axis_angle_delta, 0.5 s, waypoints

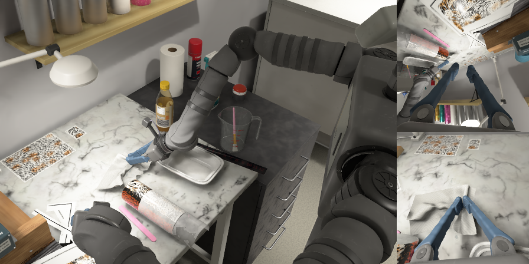R 706 -72 74, 74 4 -67, 5 -100 0, 1. L 581 319 287, 47 -53 -71, 86 45 24, 22. Camera 201 778 1047, 23 -72 -65, -93 -35 6

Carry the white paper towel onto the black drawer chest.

right position: 0.0 0.0 -0.2; rotation: -0.01 -0.03 -1.00 0.9; gripper: 0.0
left position: 0.0 0.0 0.0; rotation: 0.50 -0.62 -0.60 0.4
